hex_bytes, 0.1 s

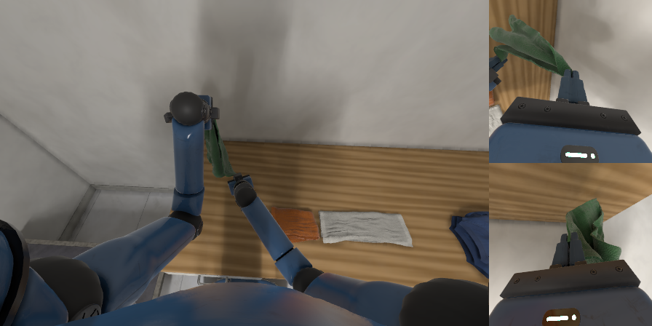R -33 772 471, -18 63 75, -95 10 -30, 7. L -115 454 523, 6 70 71, 2 -71 70, 3. Base. Head 3 54. Camera 1757, 0 81 58, 100 0 0

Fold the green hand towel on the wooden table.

7EF7B47AD7D484A786FFF8567E37E3800800800FCB800800800800800
